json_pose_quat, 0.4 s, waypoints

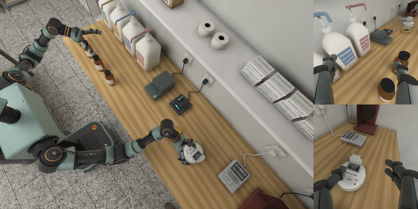R 621 -633 160, 17 -80 -57, -92 -33 19, 90, tips 0 -55 146, 12 53 147, -12 53 147. L 579 271 236, 67 -60 -44, -73 -65 -22, 126, tips 0 75 145, 12 -74 147, -12 -74 147. Camera 418 -502 1054, 25 23 -94, 79 -61 6
{"right": {"position": [0.621, -0.633, 0.160], "rotation": [0.331, 0.749, -0.475, 0.323], "gripper": 0.090, "thumb": [0.000, -0.055, 0.146], "index": [0.012, 0.053, 0.147], "middle": [-0.012, 0.053, 0.147]}, "left": {"position": [0.579, 0.271, 0.236], "rotation": [0.127, 0.748, -0.400, 0.514], "gripper": 0.126, "thumb": [0.000, 0.075, 0.145], "index": [0.012, -0.074, 0.147], "middle": [-0.012, -0.074, 0.147]}}

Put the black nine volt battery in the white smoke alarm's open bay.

{"done": true}
